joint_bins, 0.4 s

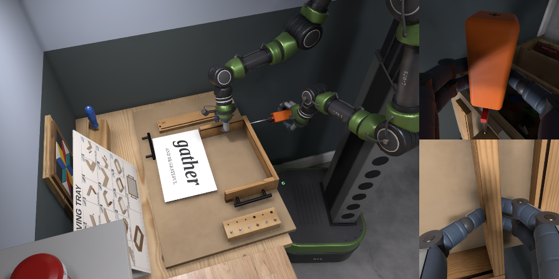R joints -25 16 69 29 -80 95, 503 8 914, 7 -18 -98, 27 -94 19, 9, tips 0 -11 143, 12 14 146, -12 15 146. L joints -62 -23 99 -8 -68 -5, 245 -63 888, 35 -65 -68, -15 67 -72, 36, tips 0 27 145, 12 -26 146, -12 -26 145. Torso joints 827. Base. Camera 538 940 1951, 1 -64 -77, -100 1 -3

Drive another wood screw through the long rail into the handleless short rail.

128 128 128 128 128 128 0 128 128 128 128 128 128 128 128 128 129 128 128 128 128 127 42 128 128 128 128 128 128 128 128 128 128 128 128 128
